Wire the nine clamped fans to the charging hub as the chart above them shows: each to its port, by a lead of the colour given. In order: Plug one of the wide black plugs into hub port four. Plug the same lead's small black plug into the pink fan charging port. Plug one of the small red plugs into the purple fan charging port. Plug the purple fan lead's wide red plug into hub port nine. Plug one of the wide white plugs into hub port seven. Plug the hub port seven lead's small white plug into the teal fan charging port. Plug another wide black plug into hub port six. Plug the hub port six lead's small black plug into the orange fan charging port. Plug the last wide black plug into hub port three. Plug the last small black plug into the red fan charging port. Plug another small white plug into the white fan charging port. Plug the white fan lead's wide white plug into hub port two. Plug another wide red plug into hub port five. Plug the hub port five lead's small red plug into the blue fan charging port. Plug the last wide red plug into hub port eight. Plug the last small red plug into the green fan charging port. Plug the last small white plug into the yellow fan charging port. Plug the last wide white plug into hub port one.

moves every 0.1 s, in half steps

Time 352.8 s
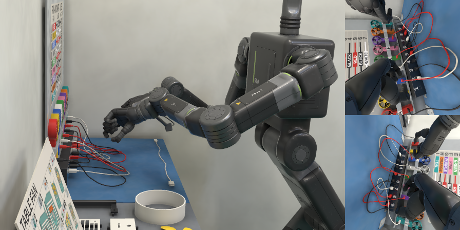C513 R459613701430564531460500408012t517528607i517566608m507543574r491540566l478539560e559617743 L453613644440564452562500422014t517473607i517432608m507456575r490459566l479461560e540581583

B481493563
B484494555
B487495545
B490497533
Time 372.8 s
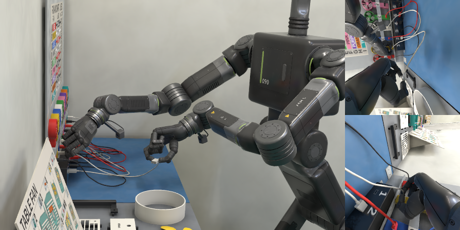C513 R420621624425565485520500402000t520538605i520554606m507544567r490540559l479540554e505589707 L492619615471564429593501463005t518466606i518438608m507454562r490456556l478457550e573587575

R487494503t498503500m500500497r500501498l500501498
Rm500501498r500501498l500500498
Rl500501498
R489494504t498501500i500498500m500501500r500501500l500500499
R491494504t498497501i499504501m500501503r500499502l501499503
R493496505t498491503i499510501m500499504r500499506l500499504
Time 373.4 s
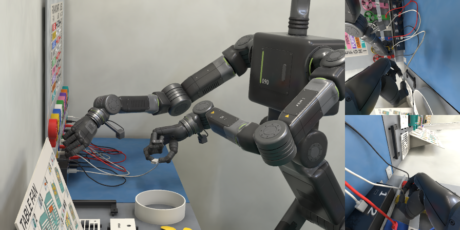C513 R420621624425565485520501402000t519538604i519554606m507545565r490541558l479541552e505589708 L492619614471565429593501463005t518466606i518438608m507454562r490456556l478457550e573587575

R497494505t498491501i498512501m499499508l500499505
R503492505t497489503i498512502
R512490503t498493501i498509502m500500506r500500502
R522486503t500497501i500503501m500500502r500500502l500500502
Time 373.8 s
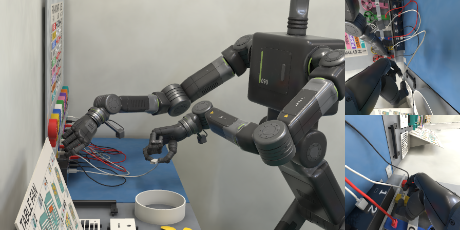C513 R421621625425564485520500402014t517527607i517568608m506544573r490540563l478540557e506590709 L492620615472565429593500463005t518466606i518438608m507454562r490456556l478457550e573587575

R532474505t501500500i500499500m500500502
R541468509t500501500r500500502
R552464516500504500500
R562466526500508500500i500499500l501499501
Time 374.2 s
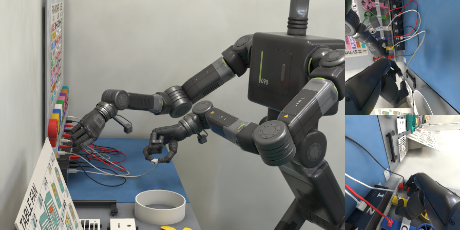C513 R428616627425564486519500402013t517527607i517567608m506543575r490540566l478540559e507593715 L492619615471565429593500463005t518466606i518438608m507454562r490456556l478457550e573587575

R574472537500510500500
R580476544500512500500
R582480547500514500500
R571482540500514500500
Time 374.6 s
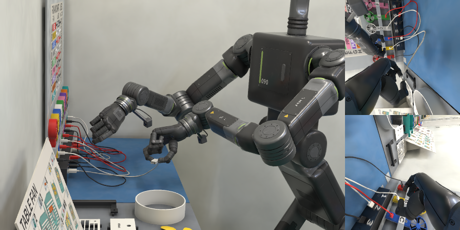C513 R442611635424564491511500401013t517527607i517567608m506543575r490540566l479539559e514599725 L492619615472565429593500463005t518466606i518438608m507454562r490456556l478457550e573587575

R555488531500510500500
R533492518500506500500
R515496507
hold
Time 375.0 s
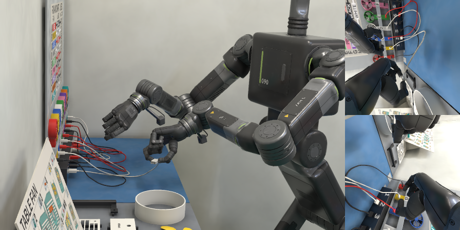C513 R450609640423564495507500400013t517527607i517567608m506543575r490540566l479539559e518602730 L492620615472565429593500463005t518466606i518438608m507454562r490456556l478457550e573587575

hold
hold
B502501494
B504503482
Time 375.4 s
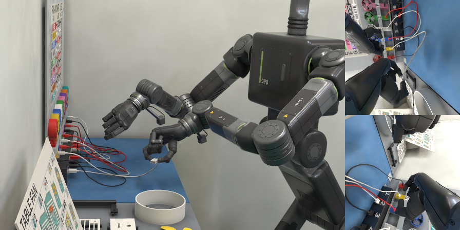C513 R449609640423564495506500400013t517527607i517567608m506543575r490540566l479539559e518602730 L492619615471564429593500463005t518466606i518438608m507454562r490456556l478457550e572587575

B507505469
B510507457
B513509447
L500498498500500498500 B516511437
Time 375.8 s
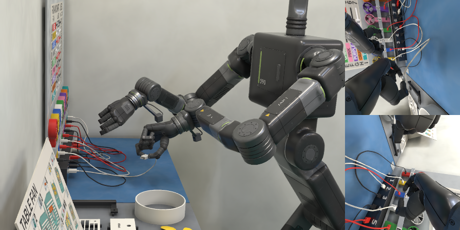C513 R444609657424564506492500400013t517527607i517567608m506543575r490540566l479539559e523602735 L482619626461564434587500450005t518466606i518438608m507454562r490456556l478457550e559587575

B518512430
B519512425
B519512422
B519512421
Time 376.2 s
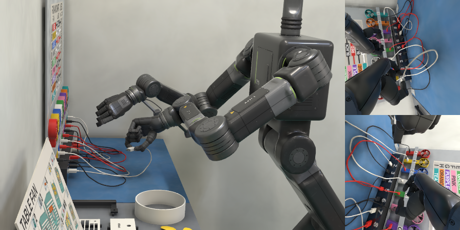C513 R440609684427564523470500405013t517527607i517567608m506543575r490540566l479539559e534602742 L470619645448565444573500432005t518466606i518438608m507454562r490456556l478457550e534587578

B519512422
B518512427
B517511433
L504498499 B515510441
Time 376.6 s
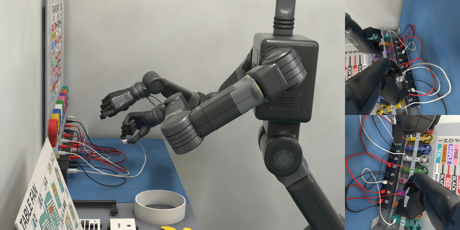C513 R442609709433564538451500413013t517527607i517567608m506543575r490540566l479539559e547602747 L463619665438565456557500418005t518466606i518438608m507454562r490456556l478457550e511587587

B512508450
B509506461
B507504473
B504503485
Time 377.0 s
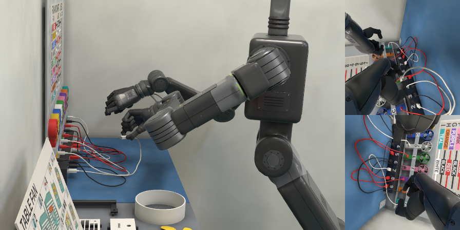C513 R445609722438564544442500419013t517527607i517567608m506543575r490540566l479539559e554602749 L462619676434565463549500413005t518466606i518438608m507454562r490456556l478457550e499587594

hold
hold
hold
hold
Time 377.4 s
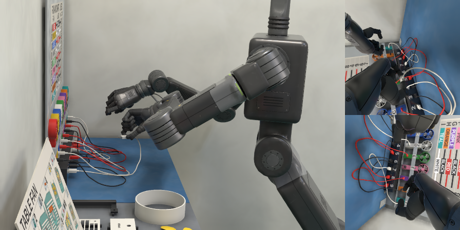C513 R445609722438564545442500419013t517527607i517567608m506543575r490540566l479539559e555602749 L462619676433565463548500412005t518466606i518438608m507454562r490456556l478457550e498587594

hold
R527500464500506500500 L485500458501510502500
R554502430500510500500 L473502417501520502500
R572504403500514500500 L465504388501526502500t501489494l501501501
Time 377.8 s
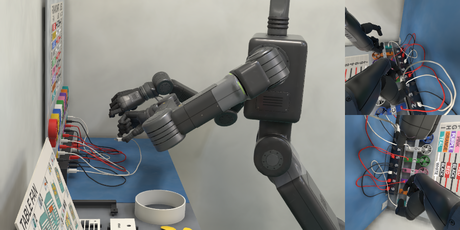C513 R451610715440564547438500421013t517527607i517567608m506543575r490540566l479539559e556605745 L458620667430564469541500409005t518466606i518438608m507454562r490456556l478457550e499586585

R570502404502514499500 L464504386502528499500t501487492i502513494e514456356
R569504406502514499500 L463504391500528500500t500490495i501509496e521448366
R567506412500516500500 L463504396500528500500t501489494i502511495e531444376
R569506411500516500500 L462506398500526500500t501491494i502510495e539444386
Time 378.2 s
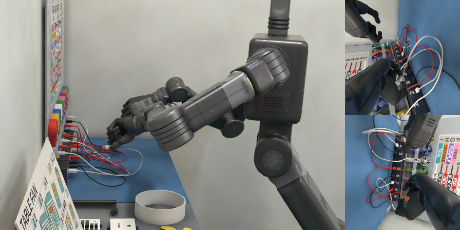C513 R464611697445564553431500428013t517527607i517567608m506543575r490540566l479539559e561614732 L451621646425564482523500403005t517466605i518438608m507454562r490456556l478458551e503577558

R569504411500514500500e517526433 L461508401500526500500t501488493i502512494
R569504411500514500500e499510458 L460524417500520500500t501491495i502510495
R566504415500514500500e490504467 L456538440500514500500
R560506424500512500500e493506456 L451562466m500501500
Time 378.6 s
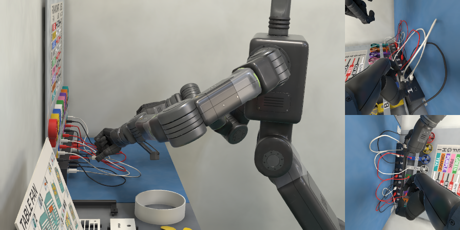C513 R478612680450564558424500434013t517527607i517567608m506543575r490540566l479539559e562617722 L442627631424564492511500401005t517466605i518438608m507454562r490456556l478458551e509569544

R550504439500510500500e503512449 L447570484500504500500
R532502461 L448566495
R515502481499504498500 L453550495t502488494i502514492
R506500495 L464528496t502485493i503516491
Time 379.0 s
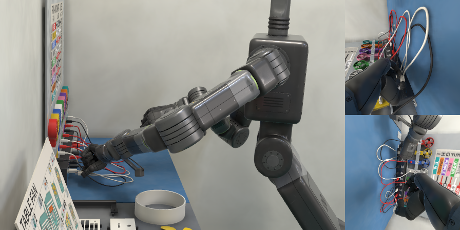C513 R483613672452564560422500438013t517527607i517567608m506543575r490540566l479539559e562619715 L432639630424564493510500400004t517466605i518438608m507455562r490456556l478458551e508574549

L477512498t502488494i503514492r500500499
L488502499t501490495i502511494
hold
L501498502
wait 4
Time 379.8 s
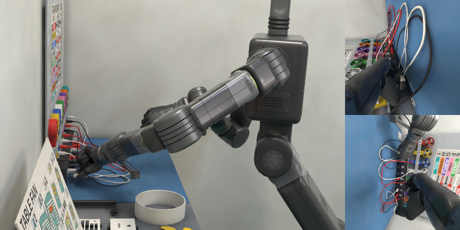C513 R483613672452565560422500438013t517527607i517567608m506543575r490540566l479539559e562619714 L430640629424564493510500400004t517466606i518438608m507455562r490457556l478458551e507575550

R500500504 L501498506
hold
R500500504
R502498504
hold
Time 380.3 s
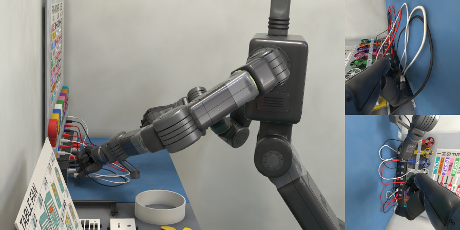C513 R483613673452565560422500438013t517527607i517567608m506543575r490540566l479539559e563619715 L430640630424564493510500400004t517466606i518438608m507455562r490457556l478458551e507575551

hold
L496498497499500498500
L491498496497500499500
L489496497496500500500
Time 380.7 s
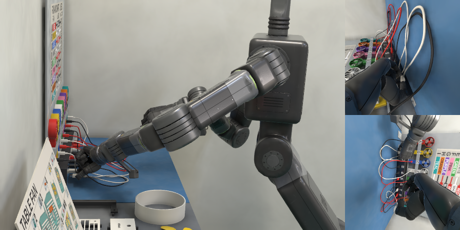C513 R483613673452565560422500438013t517527607i517567608m506543575r490540566l479539559e563619715 L429640629424564492510499400004t517466606i518438608m507455562r490457556l478458551e506574551

L491498500
L495498498497500499500
L496498497
L496496502
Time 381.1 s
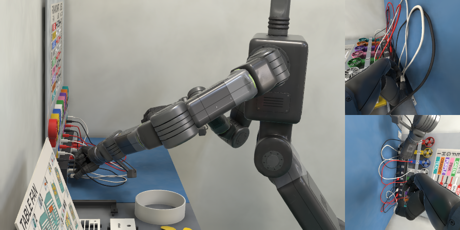C513 R483613673452565560422500438013t517527607i517567608m506543575r490540566l479539559e563619715 L427640629424565491510498401004t517466606i518438608m507455562r490457556l478458551e505573551

L496498506
L496498502
L498498496t501488494i502512493
L497498499t502486493i503515492
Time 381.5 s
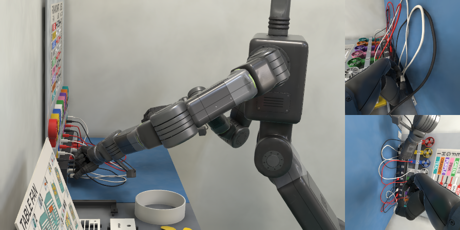C513 R483613673452565560422500438013t517527607i517567608m506543575r490540566l479539559e563619715 L427640629424565491510498400004t517466606i518438608m507455562r490457556l478458551e505573552

L495498503t502484491i503517490
L494498501496502500500t502481490i504519489
L494498496493506499500t502479488i503520487
L492502497502502499500t503477486i502522485
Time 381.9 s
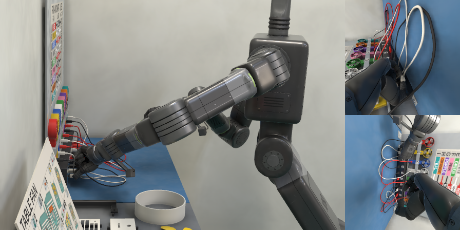C513 R484613673452564560422500438013t517527607i517567608m506543575r490540566l479539559e563619715 L427640629424565491507495400004t518466606i518439608m507455562r490457556l478458551e503571552

L490504498510496502500t503477486
L488496499508490503500
L488488499501490502500
L487494497497496499500
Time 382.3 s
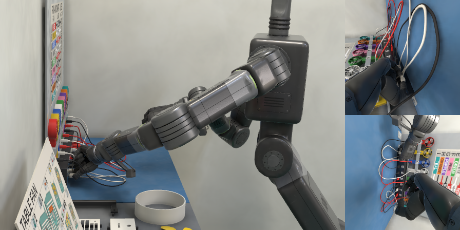C513 R484613673452564560422500438013t517527607i517567608m506543575r490540566l479539559e563619715 L426639629424565491512500401004t518466606i518439608m507455562r490457556l478458551e505574552

L489504497498502501500
L488504495
L487500496
L487498496500500500500
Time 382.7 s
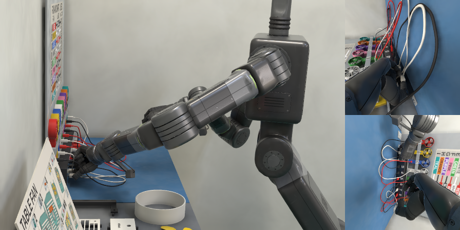C513 R484613673452564560422500438013t517527607i517567608m506543575r490540566l479539559e563619715 L426640629424564492510499401004t519466606i518439608m507455562r490457556l478458551e505573552

hold
hold
L490498498
L494498501t501483491i503517490m500500503r500501502l500501501
L498498501t500494497i501506496m500502507r500502505l500501503
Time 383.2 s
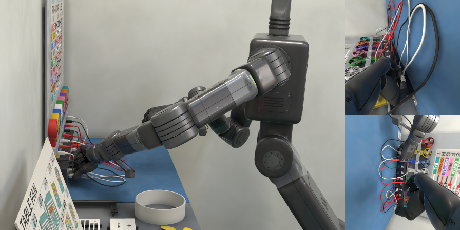C513 R484613673452564560422500438013t517527607i517567608m506543575r490540566l479539559e563619715 L426640629424565492510499400004t519466606i519439608m507455563r490457556l478459551e505573552

L501500502t499503501i499498499m500501507r500504507l501503506
L505502502502500499500t499504502i499497500m499500506r500502507l501502507
L511502503t499505501i499497500m499500506
L516504505t499503500i499497501r500500502
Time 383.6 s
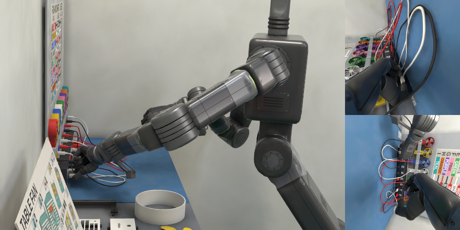C513 R483613673452565560422500438013t517527607i517567608m506543575r490540566l479539559e562619715 L427640629424565492510500401009t518471607i518436607m506457573r490460565l479461559e505574551

L519504506t500501499m500500502r500500502
L520502503i499500500r500500501
L517500503t500499500i500501500
L513498503
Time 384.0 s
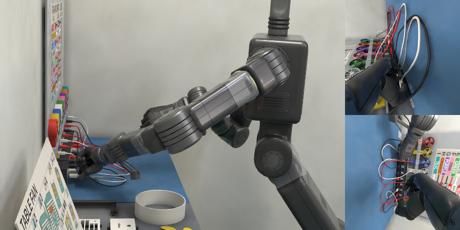C513 R483613673452565560422500438013t517527607i517567608m506543575r490540566l479539559e563619715 L430641630424565493510500401010t518471606i517435608m506457574r490460566l479461559e507575550

hold
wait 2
Lt500496500i501505500
L501498502
Li501506500
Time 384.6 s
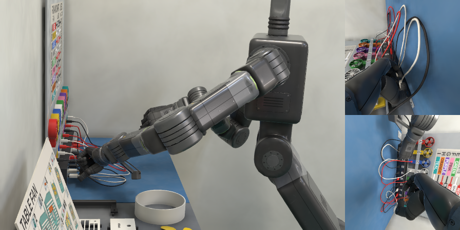C513 R483613673452565560422500438013t517527607i517567608m506543575r490540566l479539559e563619715 L431641630424565492510500401005t518468607i518439608m506457574r490460566l479461559e507576550

Lt500498500i500505500
Lt500498500
Lt500498500
Lt500497500
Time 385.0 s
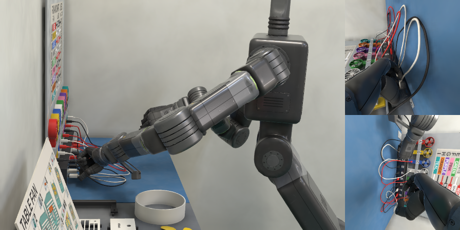C513 R483613673452565560422500438013t517527607i517567608m506543575r490540566l479539559e563619715 L431641630424565492510500401000t518465607i518443608m506457574r490460566l479461559e507576550

Lt500501499i500502499
Lt500498498i501506497m500500499r500500499l500499499
Lt500501499i500501499m500500501r500499500l500499500
Lt500497499i500503499m500499500r500500499
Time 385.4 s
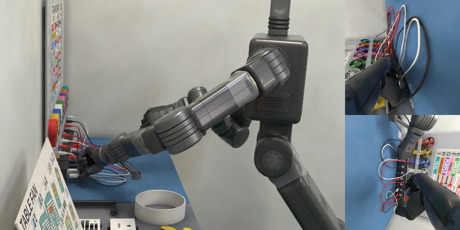C513 R483613673452565560422500438013t517527607i517567608m506543575r490540566l479539559e563619715 L431641630424565492510500401000t518464605i519446607m506457573r490460565l479461559e507576550

Lt500496499m500500497r500500497l500500497
L498498501t500498501i500498501m500500501r500500501l500501501
L496498500m500500502
L490496498i500497501r500500502l500500502
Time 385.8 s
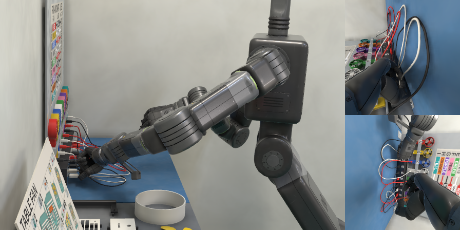C513 R483613673452565560422500438013t517527607i517567608m506543575r490540566l479539559e563619715 L430641630424565493510500401000t518462606i519445608m506457574r490460566l478461559e507576550

L487496497t500500501i499498501
L485494497
L481494494
L478494493t498501501
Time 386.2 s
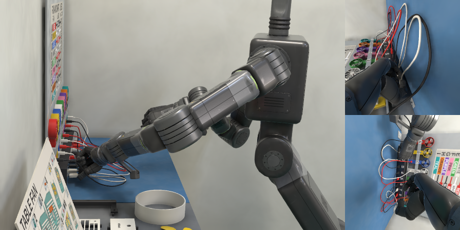C513 R484613673452564560422500438013t517527607i517567608m506543575r490540566l479539559e563619715 L430640629424565493509501400000t519461606i518443608m506456574r490460566l478461560e506575551

L477494494t498501502
L477496494t497501502
L478500496t498500501i500501500
L478502496t499498499i501503498m500500498r500500498l501500498
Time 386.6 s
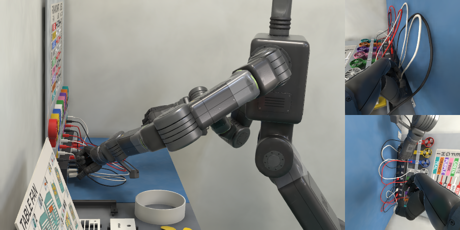C513 R484613673452564560422500438013t517527607i517567608m506543575r490540566l479539559e563619715 L429640629424565493509500400000t519461605i519443607m506456574r490460566l478461560e506574551

L479500495t499496498i501506497m500500497r500500497
Lt499495498i501506498m500500497r500500497l501500497
Lt499493497i501507497m500500497r500500497
Li501507497m500500497r500500497l501500497
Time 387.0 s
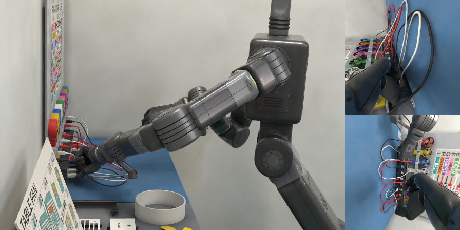C513 R483613673452564560422500438013t517527607i517567608m506543575r490540566l479539559e562619715 L428640629424565493509500400000t520460604i519444606m506456571r490460563l479461557e506574551

Lt499494498m500500497r500500497
Lm500500497r500500497l500500498
R492500502500498500500 Lt499495498i501506497l500500498
R469496505501484502500 L490498494t498501501i500500499m500500501r499500500l501500500
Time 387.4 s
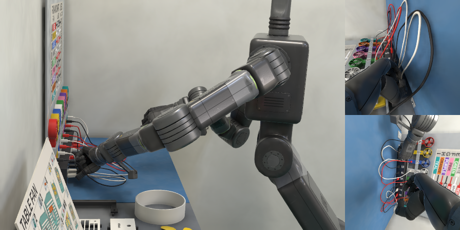C513 R483613673452564560422500437013t517527607i517567608m506543575r490540566l479539559e562619715 L428640629424565493509500400000t520460604i519444606m506456567r491460559l479461554e506574551

R444494508501470502500 L493498495t497512503i498488501m500501503r500500502l500500503
R427492510500462500500 L496498497t497520503i497480501m500502504r500499505l500501504
R422492510499460498500 L502496499t496522503i497480502m500501504
R422490510500460500500 L510494502t497516501i498484501m500499504r500499504l500500502
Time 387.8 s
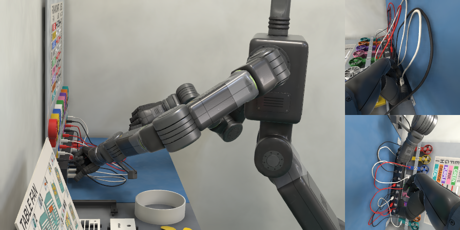C513 R470612673440564548438501422013t517527607i517567608m506543575r490540566l479539559e556614724 L428640628424565492510500401020t517478607i517428607m506458571r490459563l479462557e506575551

R425490511498460501500 L523488506t499506500i499489500
R425490511498458501500 L533476508r499500503l500500501
R426490513498458501500 L540462509t501499500r499501502l500500501
R429490511498460501500 L544444507i500499500r500501501l500500501
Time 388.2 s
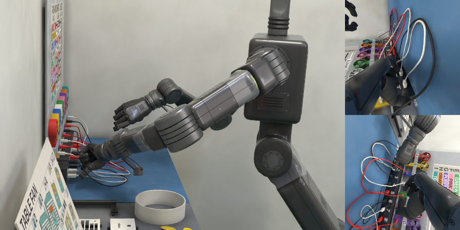C513 R455611674429564531461501408013t517527607i517567608m506543575r490540566l479539559e547606735 L433636630424565493510500401032t516484607i516417607m506456574r490459567l479461559e508573548

R436490510498464501500 L547428508i500502500r500500499
R452492507498474501500 L548416507i500505500
R471494504500482500500 L554410509498498501500r500500499
R487496502 L562414511498494501500i500503500e503464480
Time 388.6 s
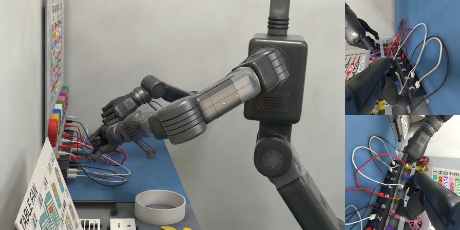C513 R445610675425564517479501402013t517527607i517567608m506543575r490540566l479539559e540598740 L442621631424565492511500401029t516483607i516421607m506456574r490460566l478461559e510566542

L572426513500488500500e503478487
L583444514500478500500i500501500
L593456515500472500500
L599462517500468500500
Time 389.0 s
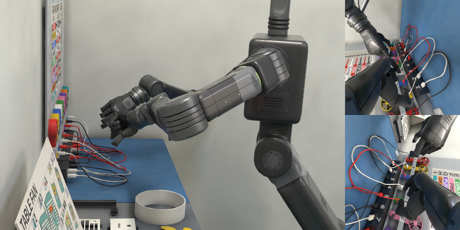C513 R444610675425564516480501402013t517527607i517567608m506543575r490540566l479539559e539597741 L458610633426565483523500403028t517483607i516423607m506456574r490460566l478461559e510565541

L593466515500470500500
L576476513498474501500
L552482509498482501500e480522540
L528490506
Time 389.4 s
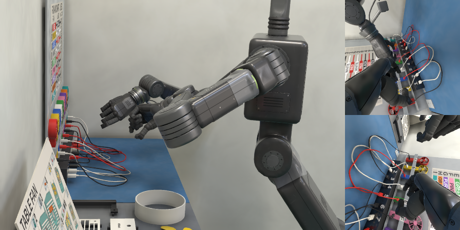C513 R444609675425564516480501402013t517527607i517567608m506543575r490540566l479539559e539597741 L473605635429564471539500408028t517483607i516423607m506456574r490460566l478461559e506572549

L511494503500496500500
R503498501
hold
hold
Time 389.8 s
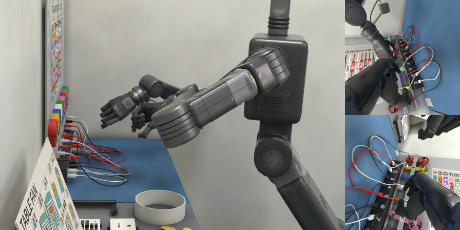C513 R444609675425564516480501402013t517527607i517567608m506543575r490540566l479539559e539597741 L474604635430565469540500409028t517483607i516423607m506456574r490460566l478461559e506572550

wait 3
R502496499
hold
hold
R503498501
hold
R518494513498504501500t499494500i499506500
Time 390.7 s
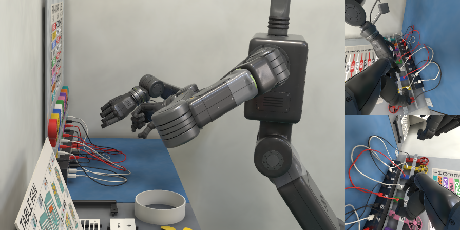C513 R444609675425564516480501402013t517527607i517567608m506543575r490540566l479539559e539597741 L474604635430565469540500408028t517483607i516423607m506456574r490460566l478461559e506572550

R544484534497512499500t498490500i499509500
R567474551497520499500 L503498501
R575470558500524500500t500495500
R575472558500524500500
